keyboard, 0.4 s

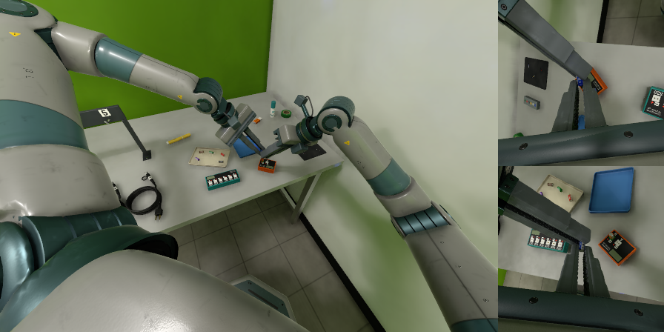R 60 413 421, -54 78 31, 82 41 40, 9. L 40 414 445, 57 81 9, -63 51 -59, 9. Camera 550, 0 75 66, 100 0 0

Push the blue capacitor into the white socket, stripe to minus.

R> r1 x8 L> z17
